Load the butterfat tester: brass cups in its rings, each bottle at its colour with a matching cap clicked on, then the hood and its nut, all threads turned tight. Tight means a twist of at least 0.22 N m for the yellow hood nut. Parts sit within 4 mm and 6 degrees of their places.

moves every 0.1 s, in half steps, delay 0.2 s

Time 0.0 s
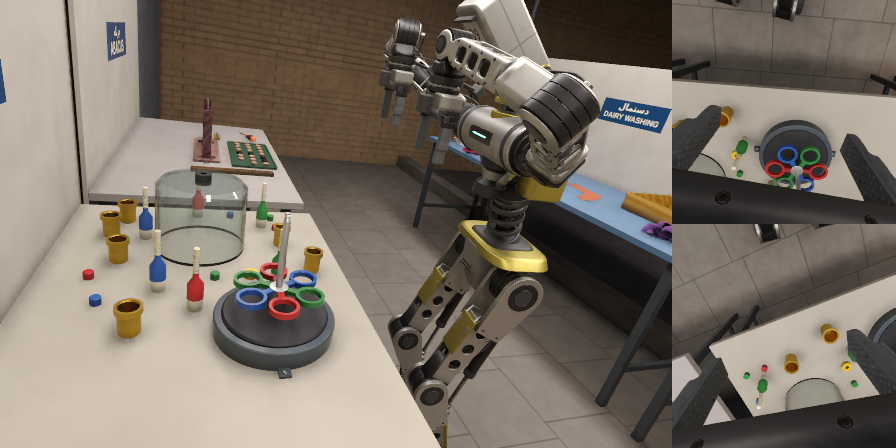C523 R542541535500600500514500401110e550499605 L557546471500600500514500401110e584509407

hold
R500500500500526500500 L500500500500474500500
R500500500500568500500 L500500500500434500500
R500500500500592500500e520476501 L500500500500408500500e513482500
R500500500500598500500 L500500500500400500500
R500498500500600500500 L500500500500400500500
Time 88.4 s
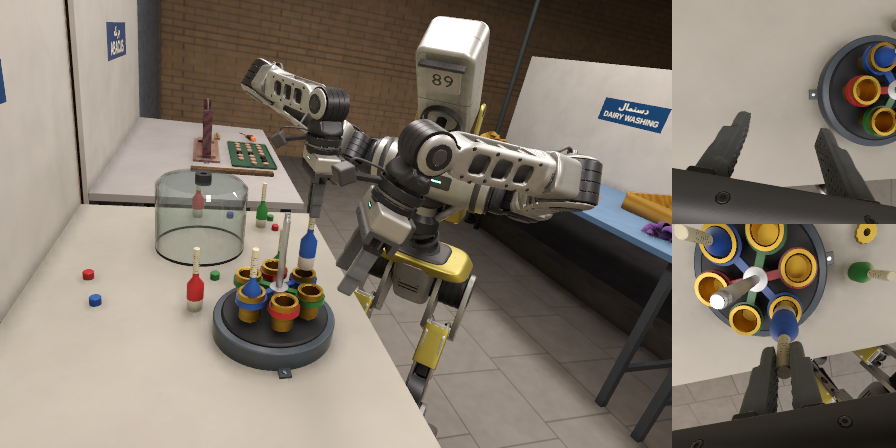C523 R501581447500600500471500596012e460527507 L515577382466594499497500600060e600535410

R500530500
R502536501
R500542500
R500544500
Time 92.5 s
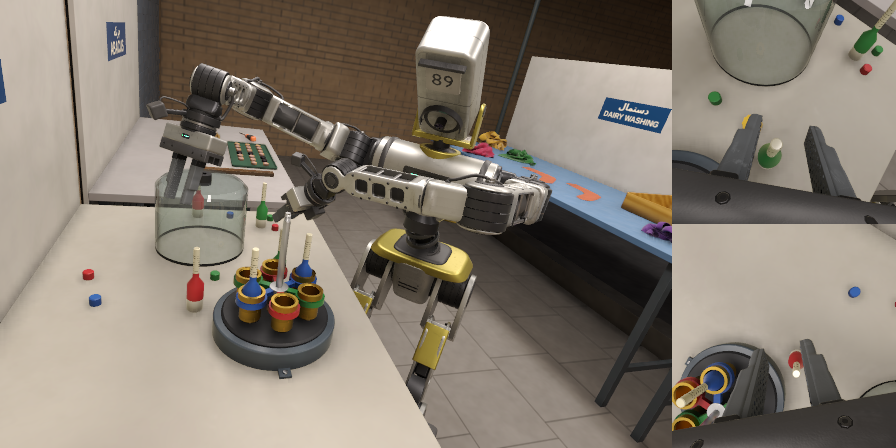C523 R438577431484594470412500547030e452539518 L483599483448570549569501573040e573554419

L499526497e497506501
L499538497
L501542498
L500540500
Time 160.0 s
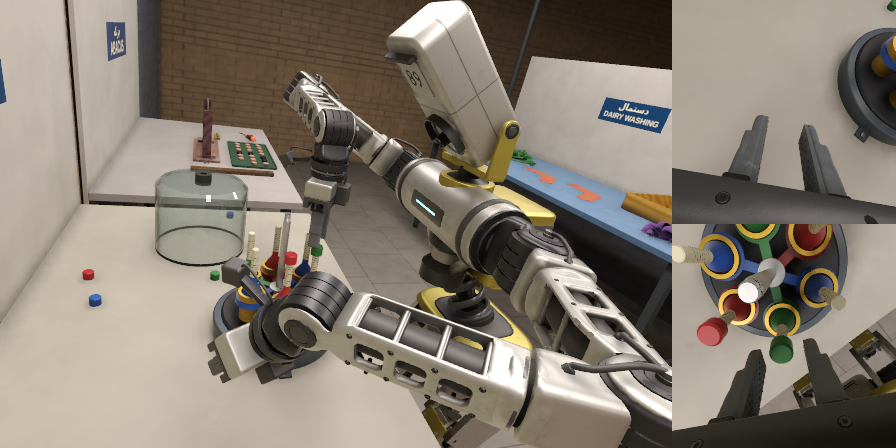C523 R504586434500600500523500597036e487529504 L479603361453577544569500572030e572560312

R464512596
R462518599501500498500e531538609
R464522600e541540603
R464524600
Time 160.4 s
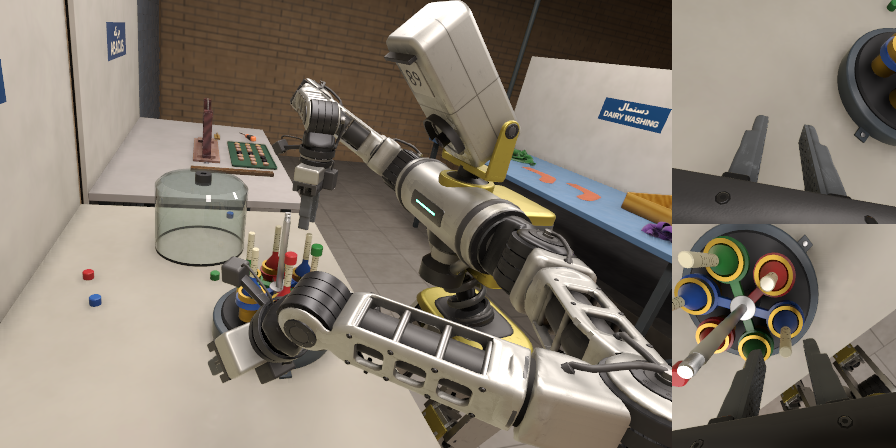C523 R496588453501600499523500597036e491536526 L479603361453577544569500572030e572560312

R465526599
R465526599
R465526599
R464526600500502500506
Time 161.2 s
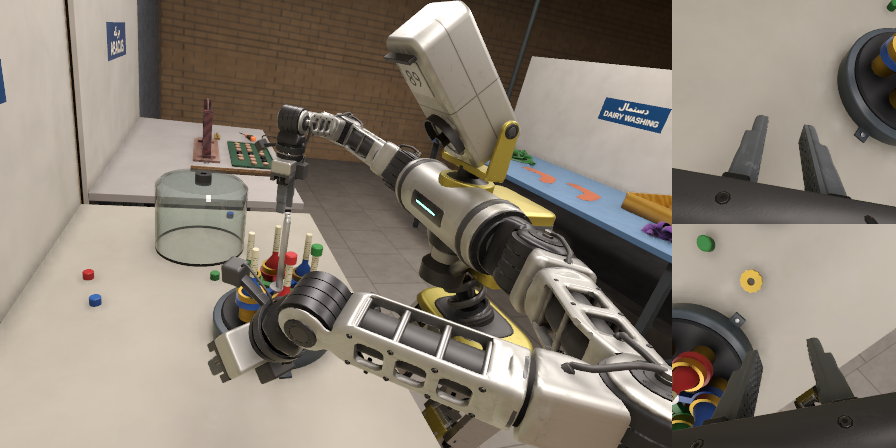C523 R481599497502600499524500597042e517557558 L479603361453577544569500572030e572560312

R466526601502504501500
R467526599502504501500
R465524599502504501500
R462524599502504501500
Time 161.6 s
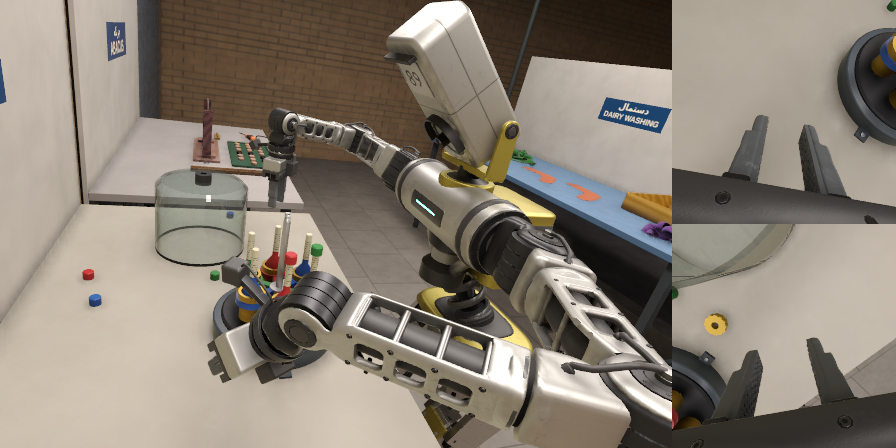C523 R473605519502600499527500596042e529563563 L479603361453577544569500572030e572560312

R460524599501504503500
R461526597501506503500
R458526595503506504500e498506499
R451526594502506505500 Le500496500
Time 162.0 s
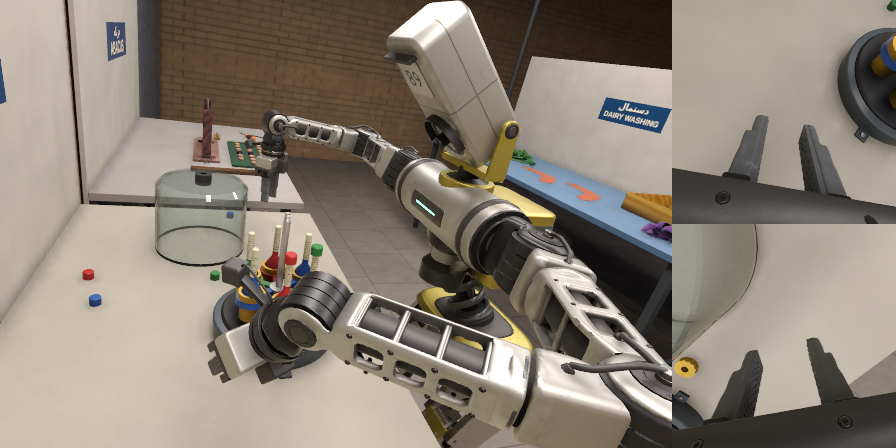C523 R465611541501600499531500595042e533564564 L479603361453577544569500572030e572560312

R443530588502508505500
R436538580504508506500
R428548565503504508500
R422552550503502508500
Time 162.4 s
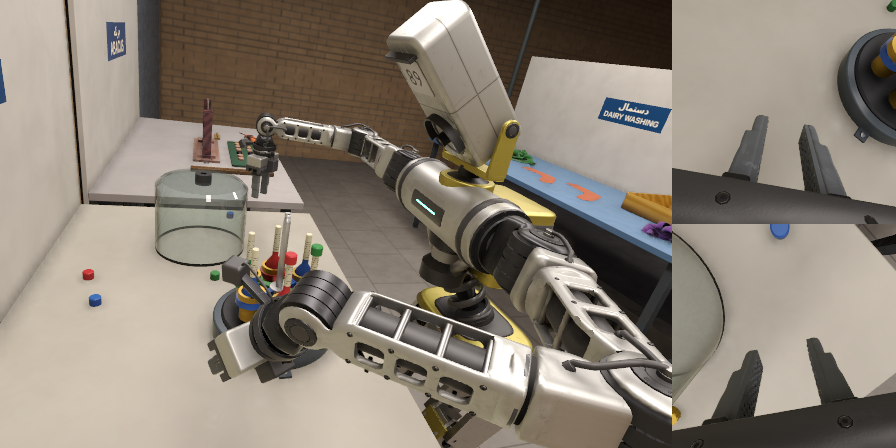C523 R454618560498600501536500593042e527563562 L479603361453577544569500572030e572559312

R419556538505500509500
R422556526
R438546516502498505500
R456532507502498505500e451498464 Le499500502
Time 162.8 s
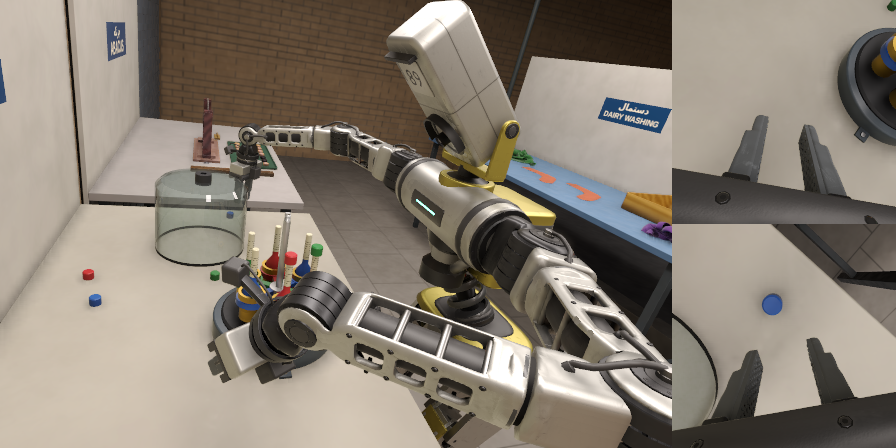C523 R438630570494600502537500593042e511563555 L479603361453577544569500572030e572559312

R476514499
R490502497
hold
hold
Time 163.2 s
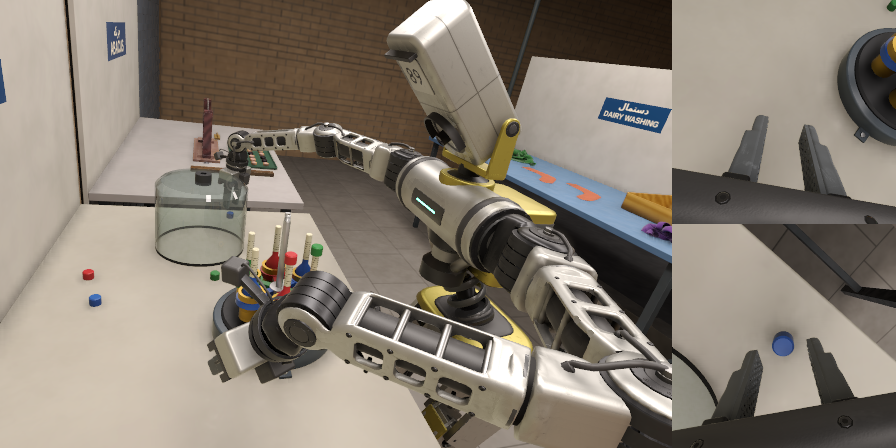C523 R433634571492600503536500593042e505563550 L479603361453577544569500572030e572559312

hold
hold
R498512499
R499526497
R499534497
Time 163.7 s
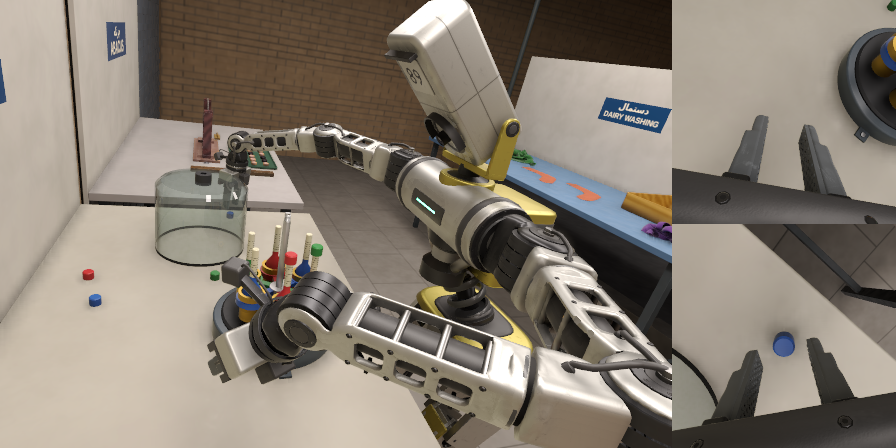C523 R432635571492600503536500593042e504563550 L479603361453577544569500572030e572559312

R501536498
R500528500
R500516500500500500460
R500506500500500500460
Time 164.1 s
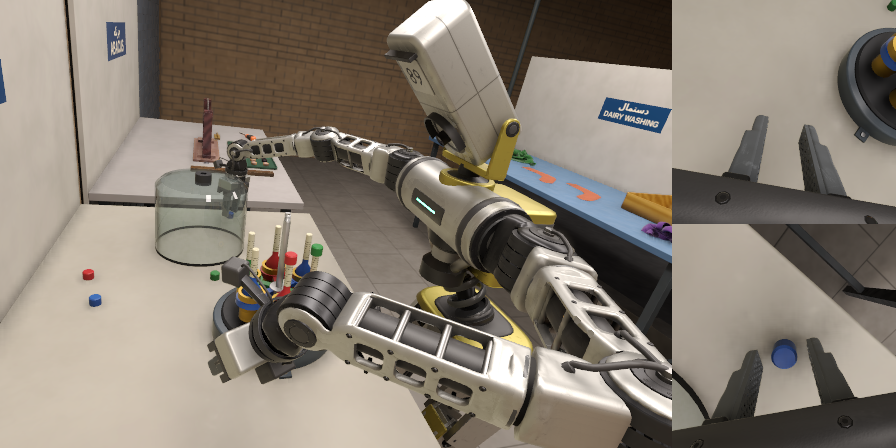C523 R433642571492600503536500593042e503566548 L479603361453577544569500572030e572559312

R500502500500500500470
hold
R500502500
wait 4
R500486500
R501466498
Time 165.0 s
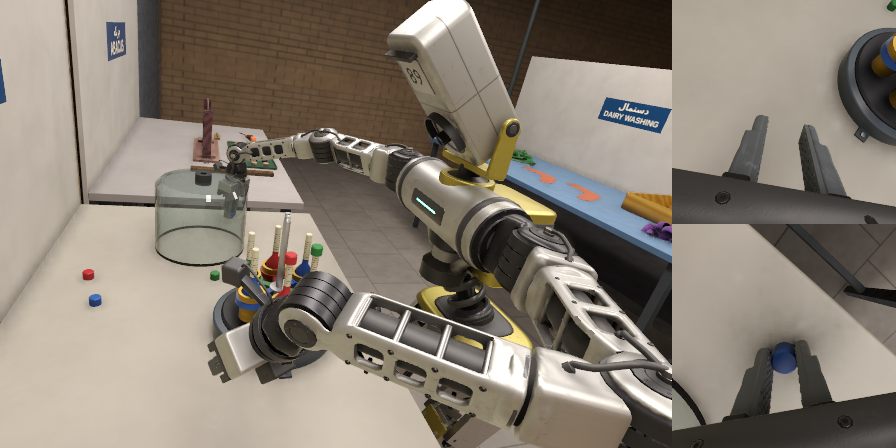C523 R433643571492600503536500593022e503567548 L479603361453577544569500572030e572559312

R508436497
R518416491500498500500
R536412482500496500500
R552418472
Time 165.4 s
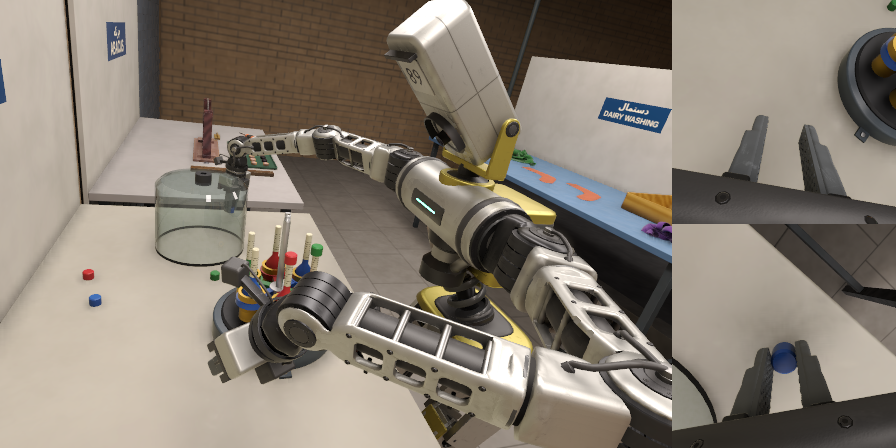C523 R434633570492600503536500593022e508562553 L479603361453577544569500572030e572559312

R562430459498496499500
R569440447
R569452436499496497500e562522524
R568460426499496497500e550524516
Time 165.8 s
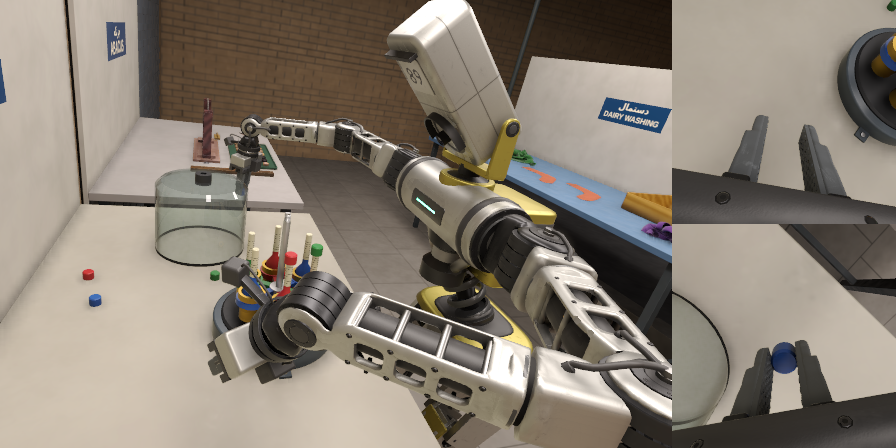C523 R445616563491600503533500594022e524561561 L479603361453577544569500572030e572559312

R562464419e538520510
R558466415e527514504
R553470410
R547474405
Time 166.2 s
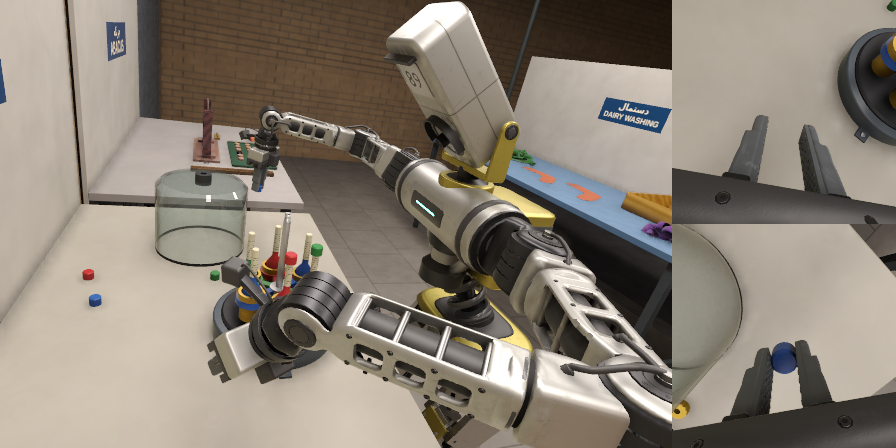C523 R459607547491600503531500595022e533566564 L479603361453577544569500572030e572560312

R542476402499502497500
R538476401
R534476399498502499500
R531476397498504499500
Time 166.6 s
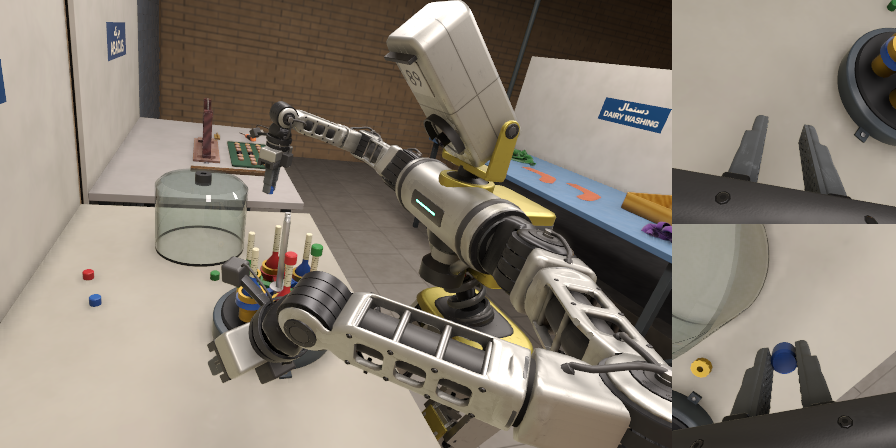C523 R469600527491600504532499595022e531564564 L479603361453577544569500572030e572560312

R529476396497504496500
R526478397497504496500
R525478396498504499500e434454463
R525478396e432446453
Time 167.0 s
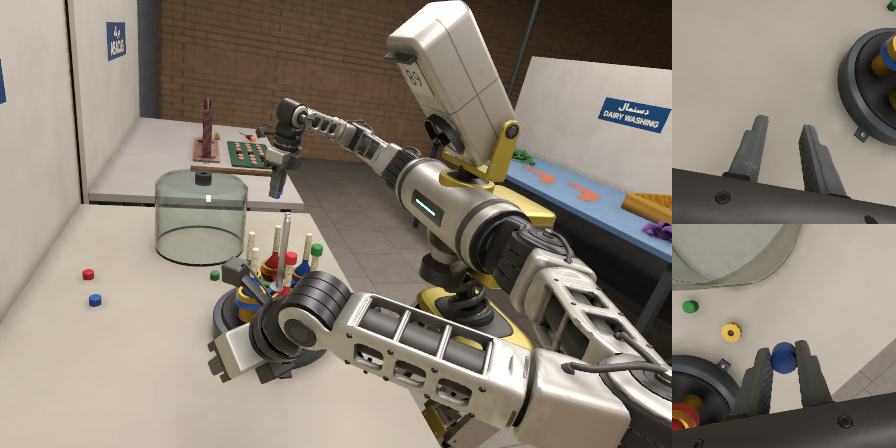C523 R476595505492600504535500594022e520558559 L479603361453577544569500572030e572560312

R526478397498504499500e434444445
R528480398e435446437
R532482400498502499500e439448430
R536484400498502499500e443448421
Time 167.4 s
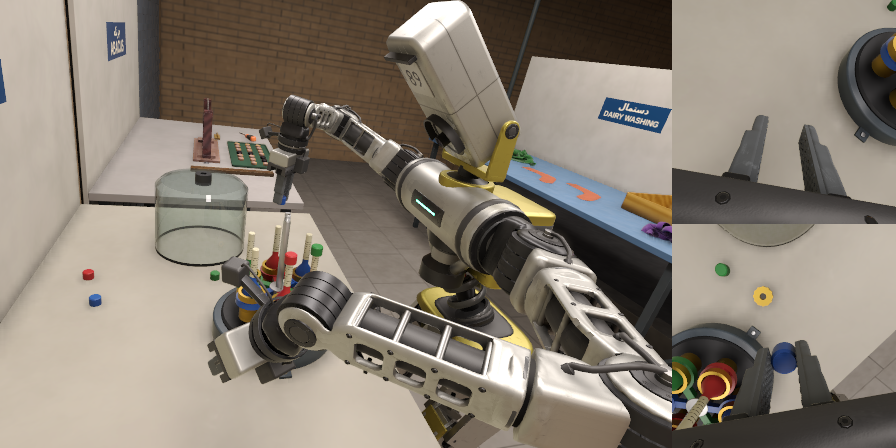C523 R482590483492600504537500593022e505546547 L479603361453577544569500572030e572560312

R542486402e450450415
R549488406e458452413
R555494416498498499500
R558498428498496499500
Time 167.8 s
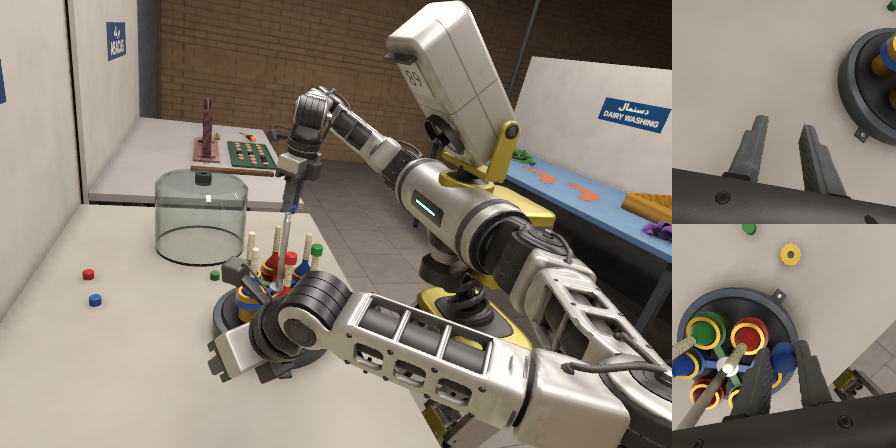C523 R490587461492600504538500592022e494534529 L479603361453577544569500572030e572560312

R550500449
R536502469500498500500
R519502485500498500500
hold
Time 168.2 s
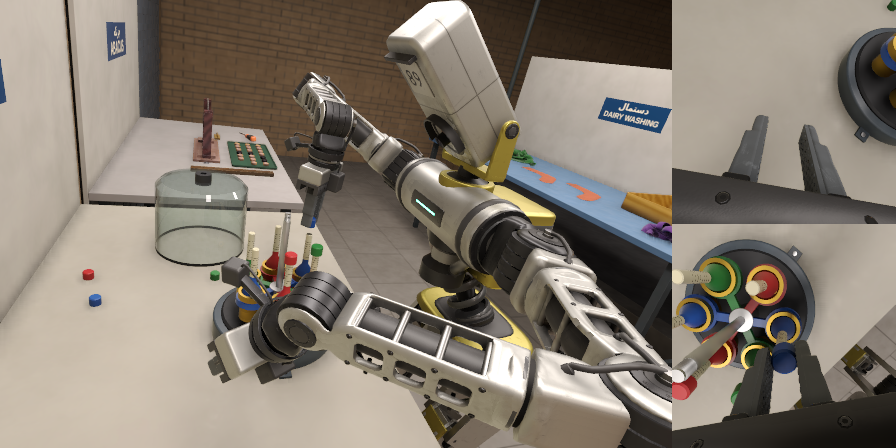C523 R501587448492600503537500593022e490528515 L479603361453577544569500572030e572560312

hold
hold
hold
R494500504
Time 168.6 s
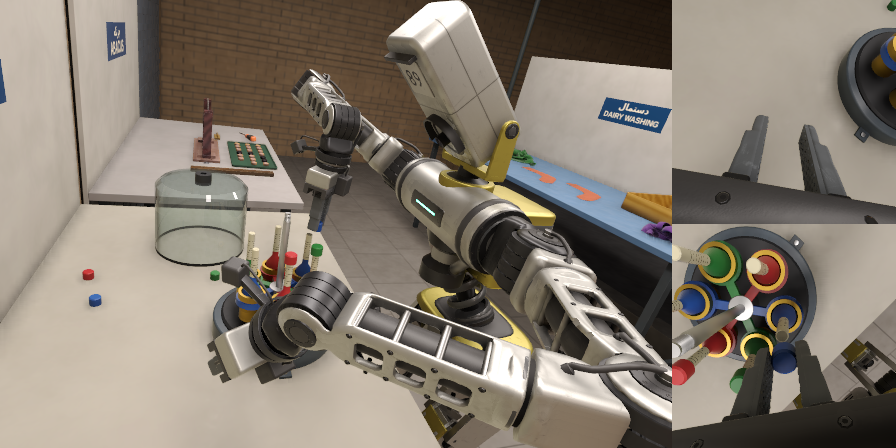C523 R503587446492600503536500593022e490528514 L479603361453577544569500572030e572560312

R488502505
R487504505
R487506505
R492510503
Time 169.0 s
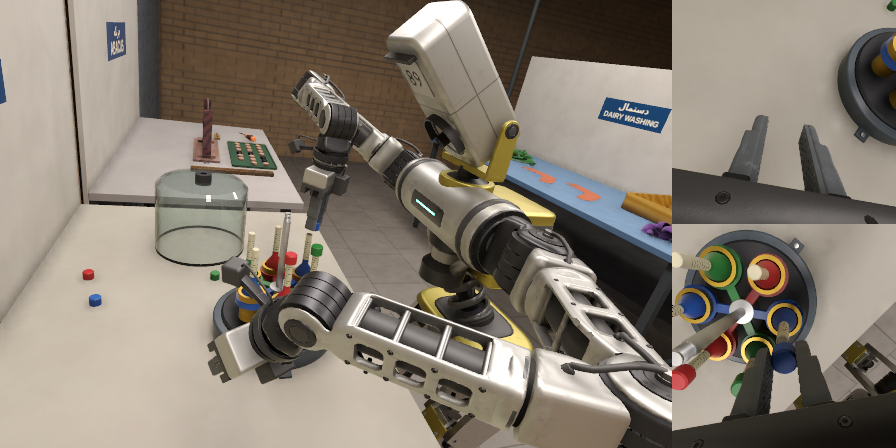C523 R501587447492600503536500593022e490529516 L479603361453577544569500572030e572560312

R497512501
R500512500
R500512500
R500514500
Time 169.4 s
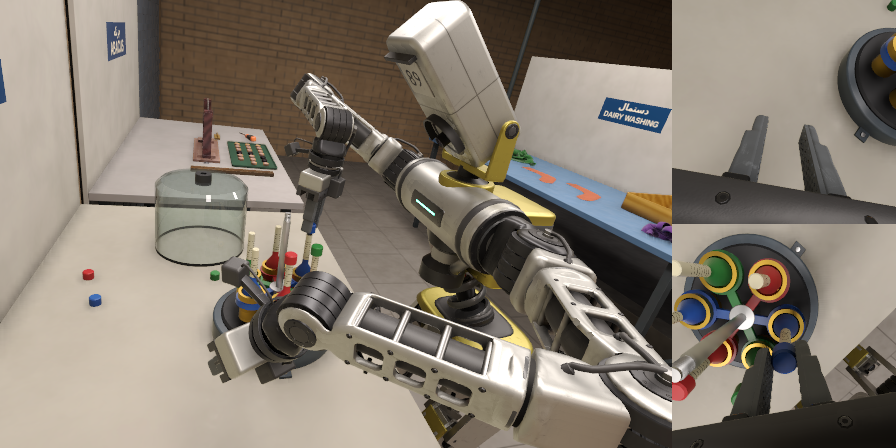C523 R500589447492600503536500593022e489530516 L479603361453577544569500572030e572560312

R500514500
R500512500
R500510500
R500506500
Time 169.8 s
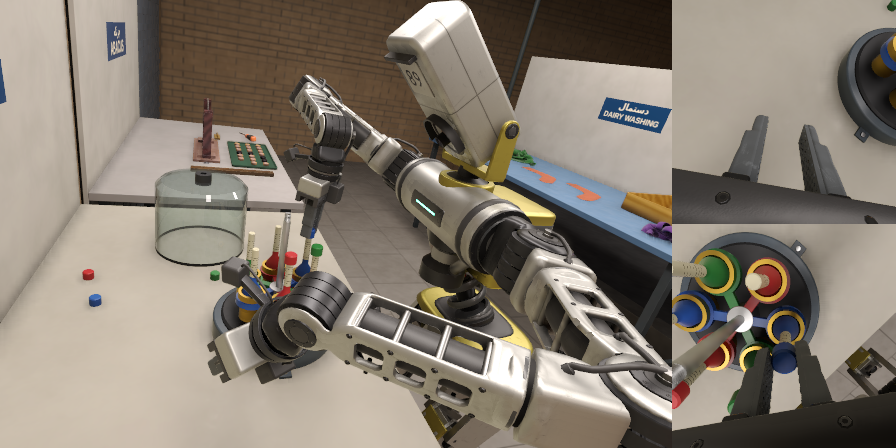C523 R500592447492600503536500593022e488532516 L479603361453577544569500572030e572560312

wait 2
R500508500
R500512500
R500516500
R499518502
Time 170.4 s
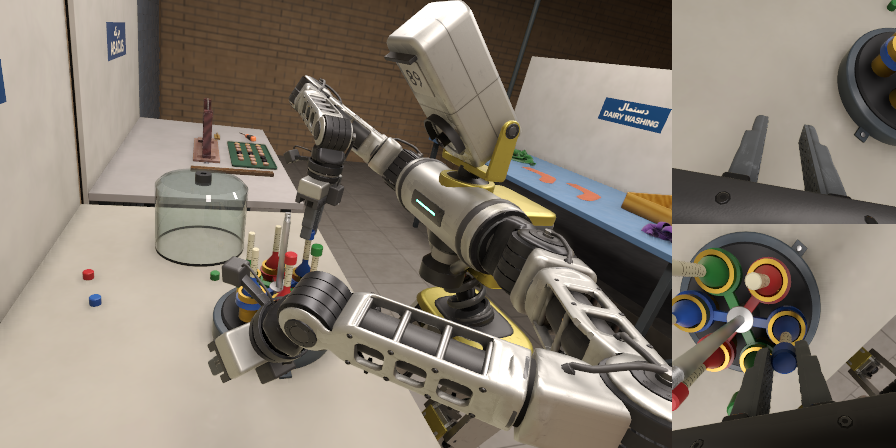C523 R500593447491600503536500593022e488532516 L479603361453577544569500572030e572560312

R499520502
R499524502
hold
R499526502
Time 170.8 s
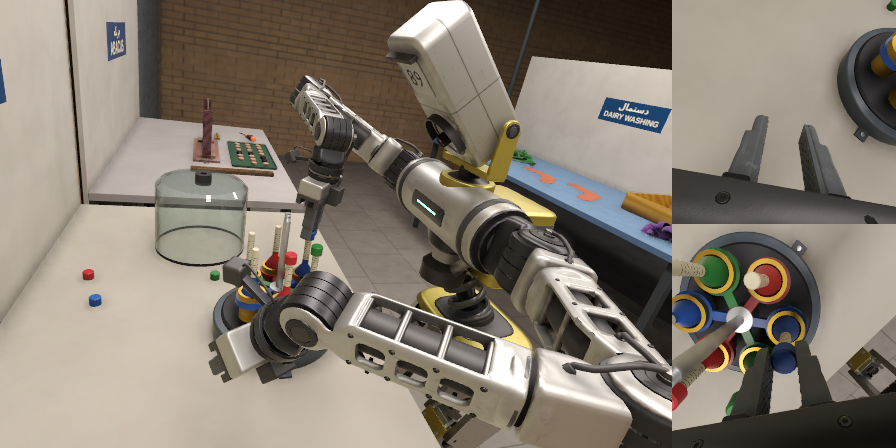C523 R500593447491600503536500593022e488532516 L479603361453577544569500572030e572560312

hold
hold
R499514502
R499504502
R500492500
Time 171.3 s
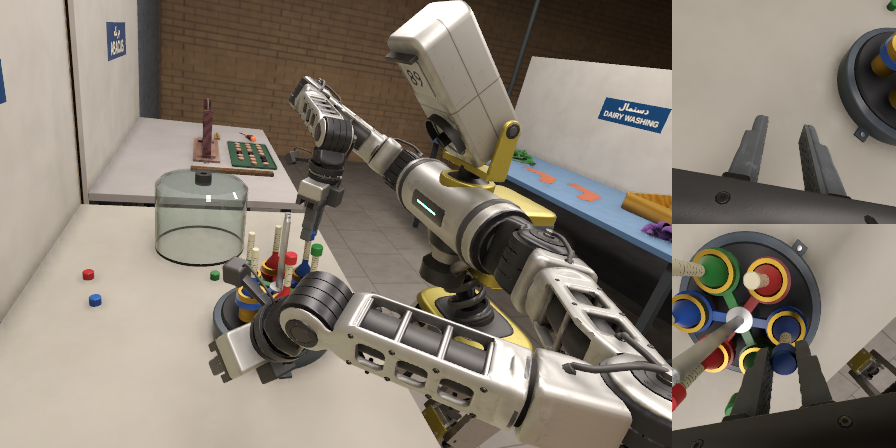C523 R500593447491600503536500593022e488532516 L479603361453577544569500572030e572560312

R500480500
R500474500
R500480500
R500490500
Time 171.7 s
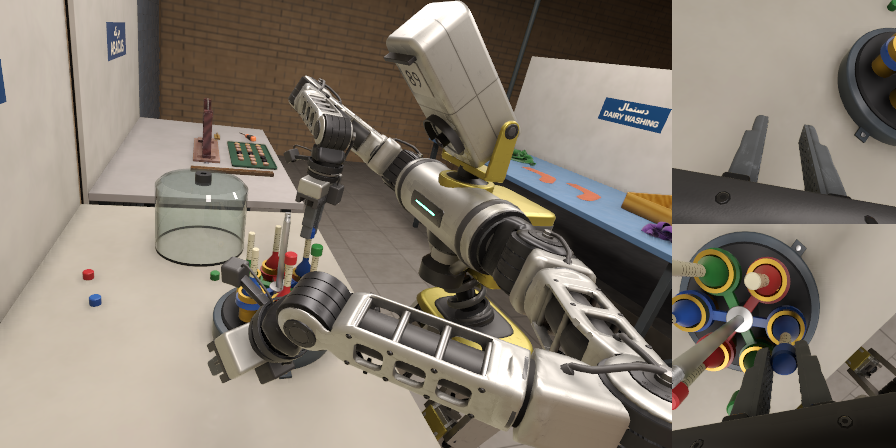C523 R500591447492600503536500593022e489531516 L479603361453577544569500572030e572560312

R498496499
hold
hold
R500514500
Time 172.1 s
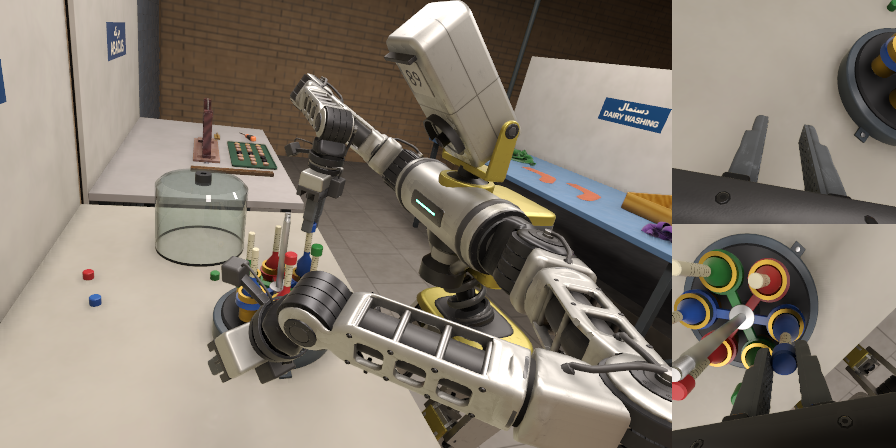C523 R500589447492600503536500593022e489531516 L479603361453577544569500572030e572560312

R500526500e498504499
R502524501
R500514500500500500514
R500508500
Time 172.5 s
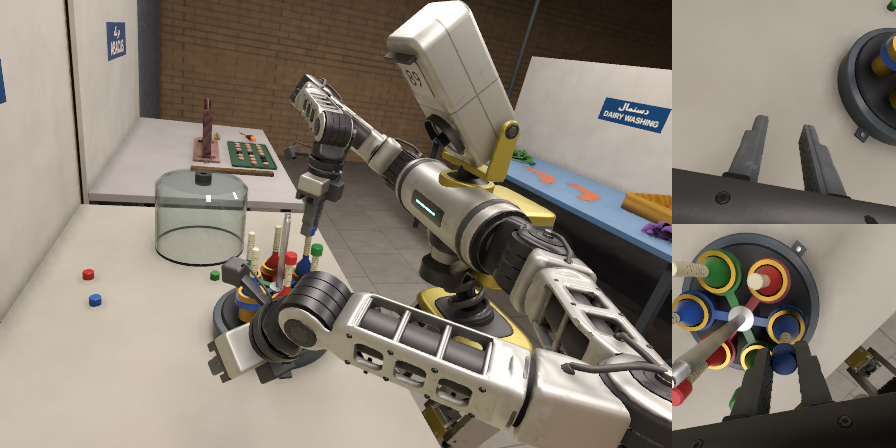C523 R500592447492600503536500593022e489531516 L479603361453577544569500572030e572560312

hold
hold
hold
hold
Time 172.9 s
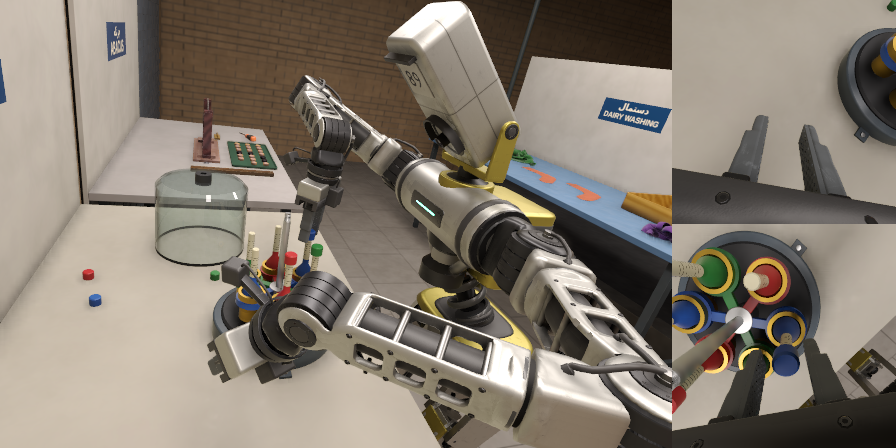C523 R500594447492600503536500593036e488532516 L479603361453577544569500572030e572560312

hold
R500484500
R497470501
R490464502499498502500
R479468505501496503500
R454484511501494503500
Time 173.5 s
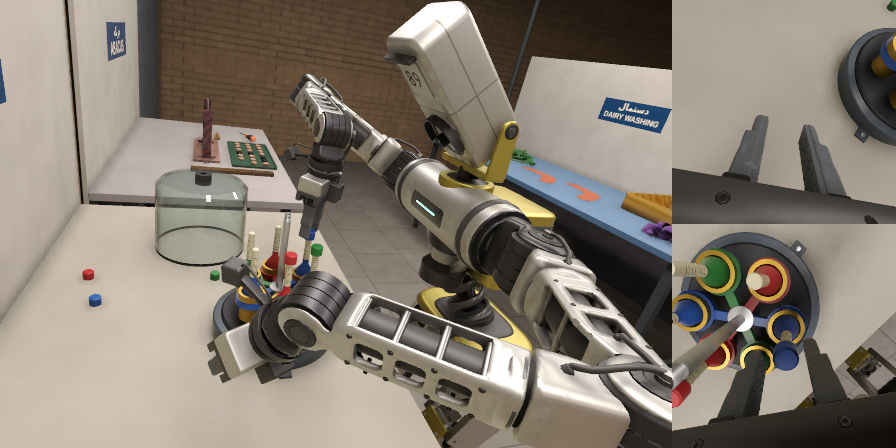C523 R500589448492600503536500593036e490530517 L479603361453577544569500572030e572560312

R429504516502494501506
R414524525501494503500
R412536530502490505500
R416548534504486511500
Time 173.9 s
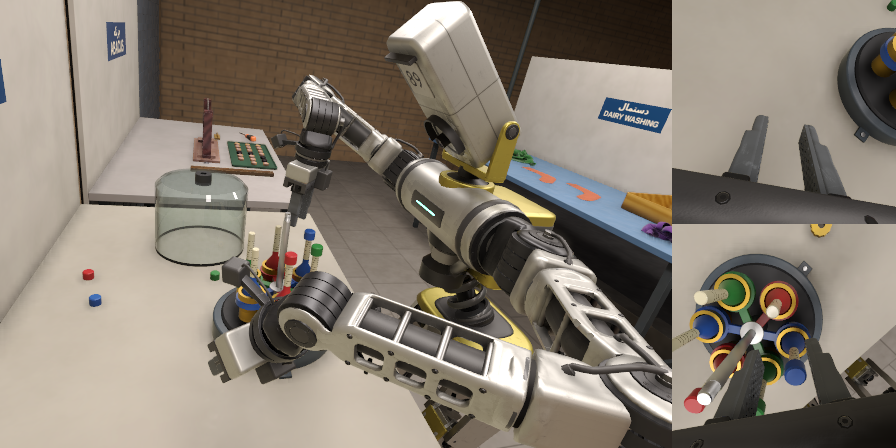C523 R488587450490599504532500595042e490534521 L479603361453577544569500572030e572560312

R421558537504482515500
R430566539503480517500e506532532
R438570541504478520500
R445574540503476521500
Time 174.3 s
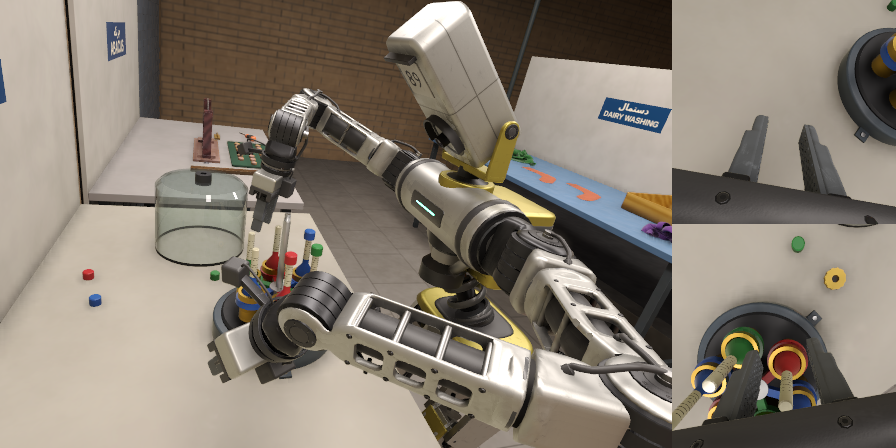C523 R470598458482598504521500598042e490542528 L479603361453577544569500572030e572560312

R447578539501478521500
R449580540501482521500
R450578538500486518500
R449572535500490513500
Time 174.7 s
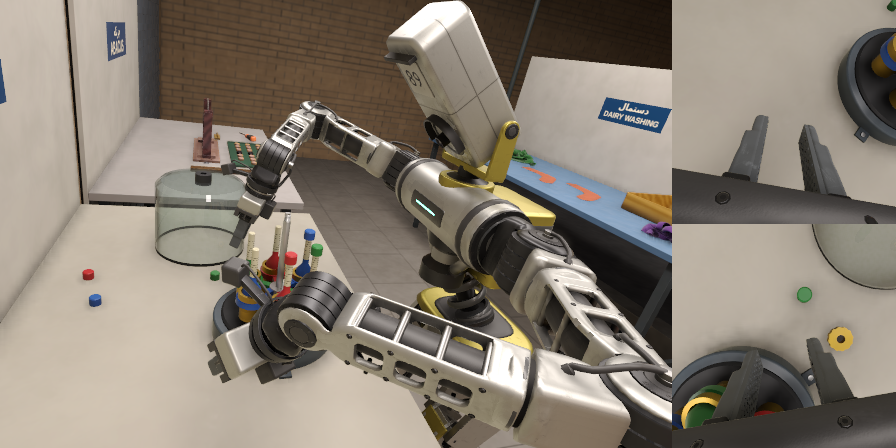C523 R458615467467595502505500600042e492552536 L479603361453577544569500572030e572560312

R452566530499494511500e505524512
R463550522499496506500e501514503
R475530514
R488514507
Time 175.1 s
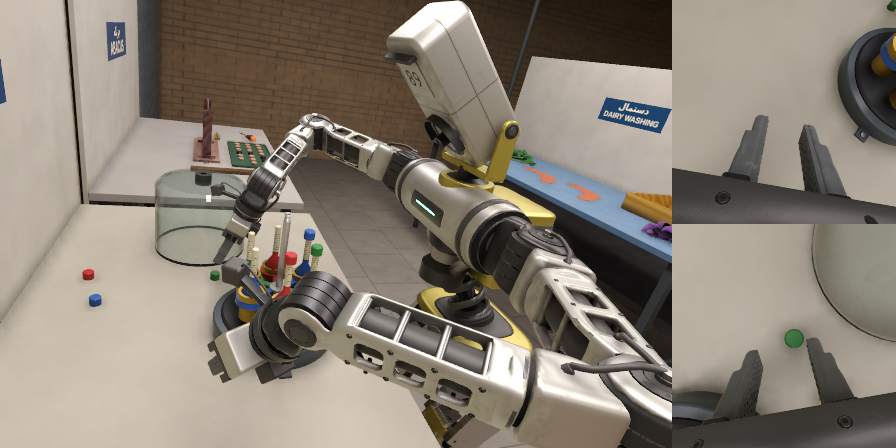C523 R447630474459591499498500600042e494557538 L479603361453577544569500572030e572560312

R497504501499500502500
hold
hold
R500512500
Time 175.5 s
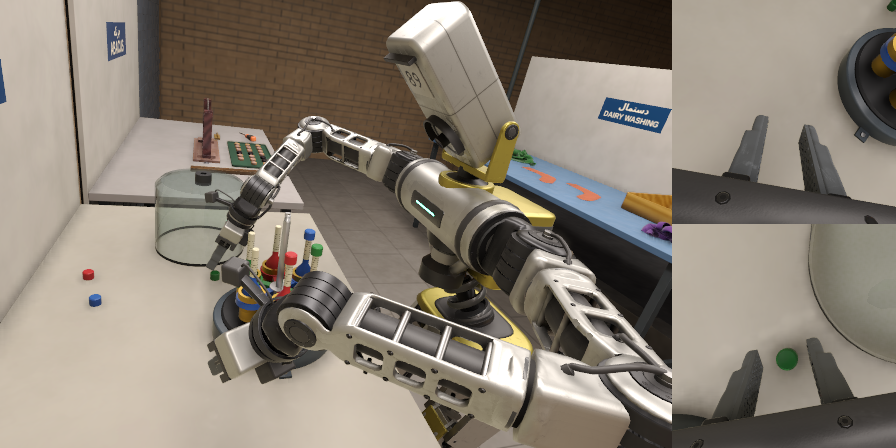C523 R445633475458591498497500600042e494558539 L479603361453577544569500572030e572560312

R502526501
R503536499
R501538498
R500528500
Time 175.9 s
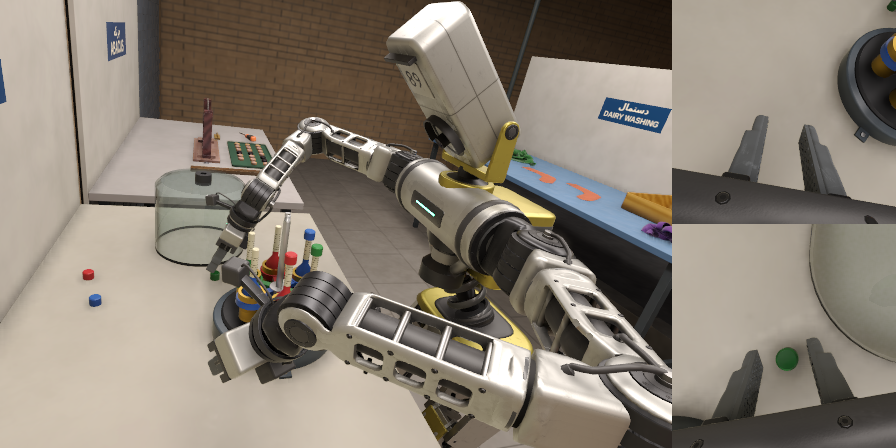C523 R445637475458591499497500600042e493560538 L479603361453577544569500572030e572560312

R500514500502500501460
R500506500500500500460
R500504500500500500476
hold
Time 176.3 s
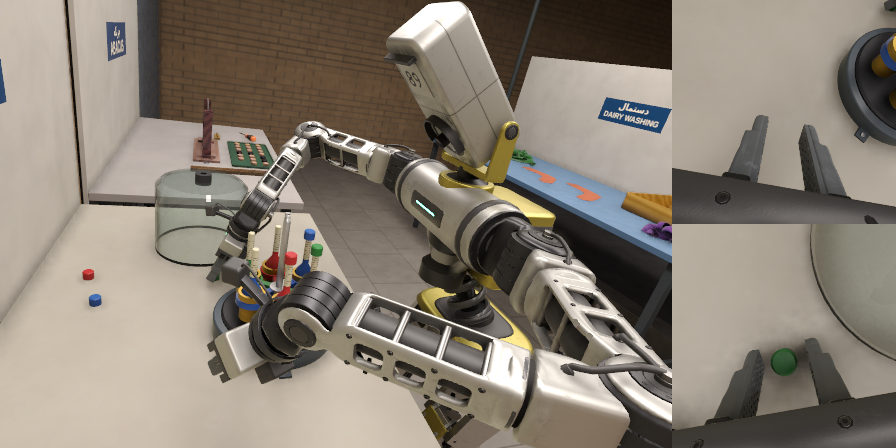C523 R445642475458591499497500600022e492562537 L479603361453577544569500572030e572560312

hold
R500490500
R503474499500498500500
R510454485500490500500
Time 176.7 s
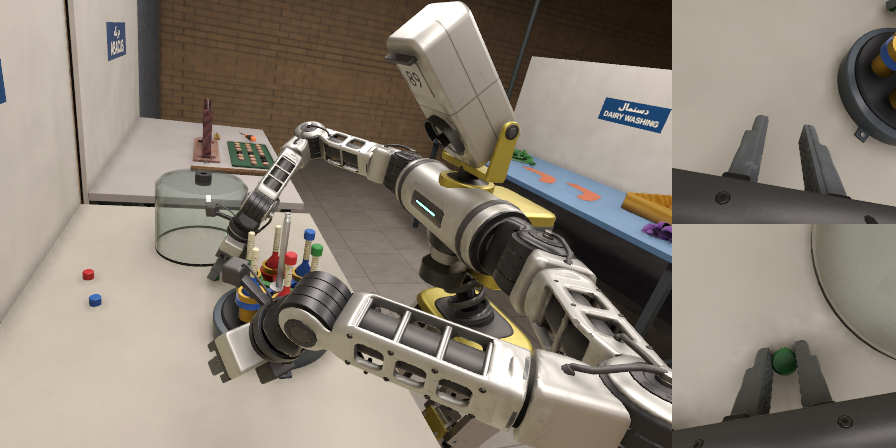C523 R445642475458591499497500600022e492562537 L479603361453577544569500572030e572560312

R520444468500480500500e504472504
R526436457500472500500e504468502
R529434454501466498500e503470499 Le500492500
R528428458501466498500e505468503
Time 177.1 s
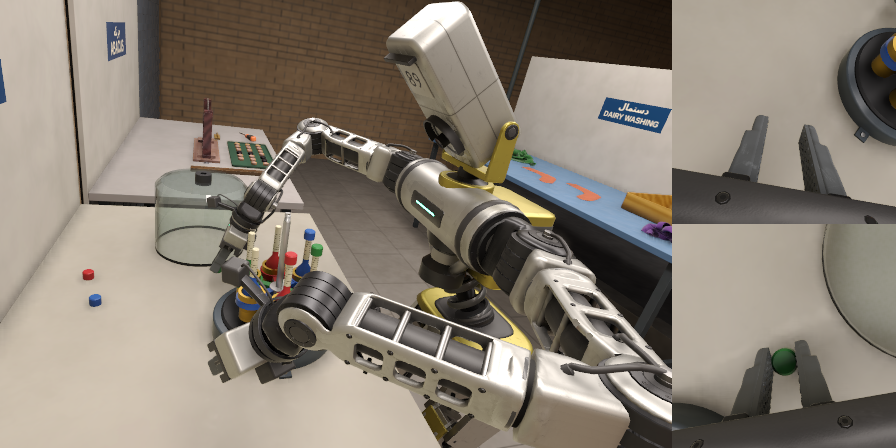C523 R448632470458590494487500599022e493557538 L479603361453577544569500572030e572561312

R523424462500466500500
R517420470500466500500
R514418476498466499500
R515418478498464499500
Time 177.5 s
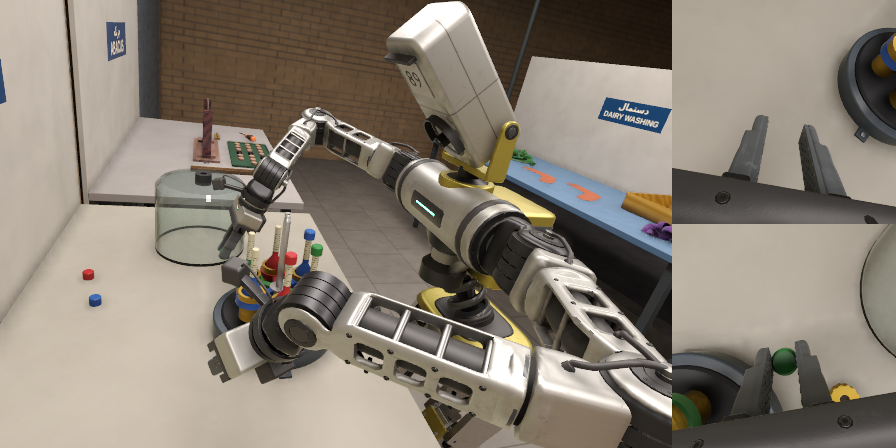C523 R454615462461591484462499592022e495550539 L479603361453577544569500572030e572560312

R517420479500464500500
R520428477500466500500
R527436473500466500500e504472493
R535448466500466500500
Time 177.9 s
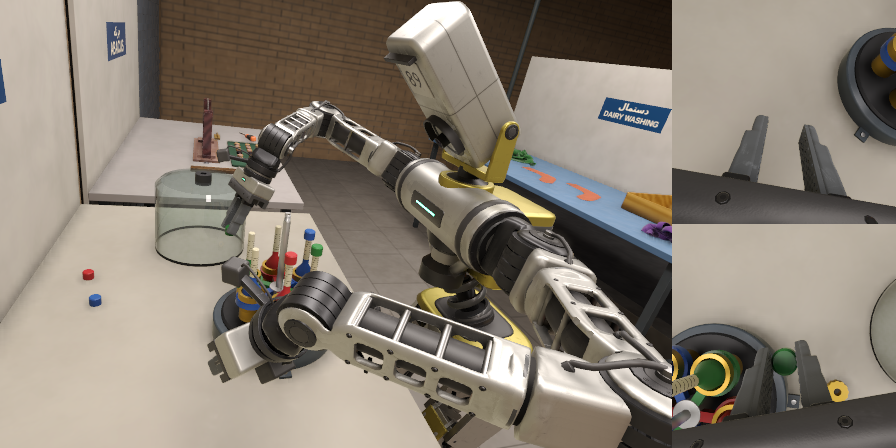C523 R457598457467591474439500579022e497546540 L479603361453577544569500572030e572560312

R541460458500466500500
R548476452500468500500
R551486451500470500500
R542494460500476500500
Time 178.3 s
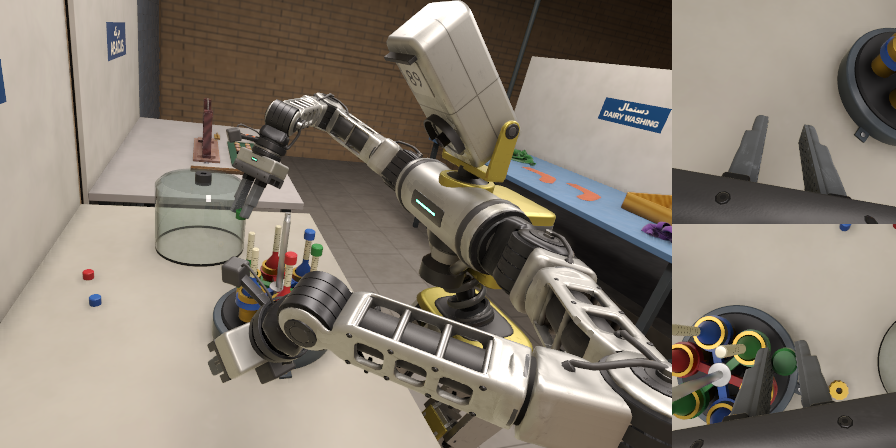C523 R465587449474591467421500561022e496541537 L479603361453577544569500572030e572559312

R528498471498486499500
R514500485498494499500
hold
hold
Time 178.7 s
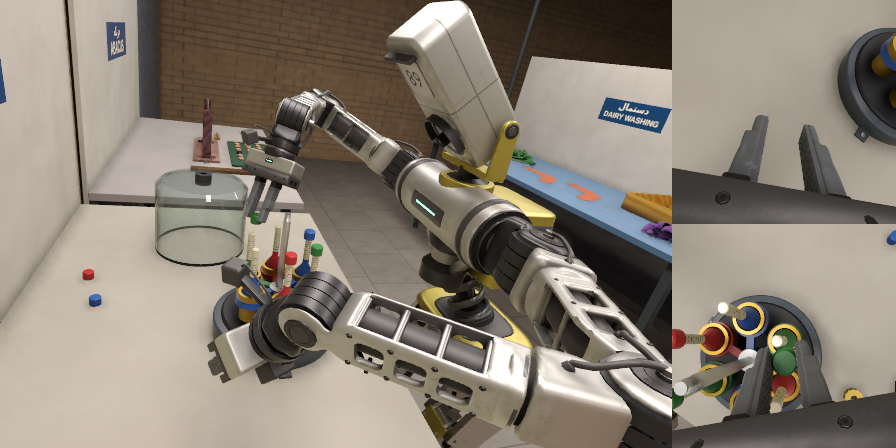C523 R473586441480591463412500548022e494540533 L479603361453577544569500572030e572559312

hold
R496502494
R492502485
R491504482
R490506484
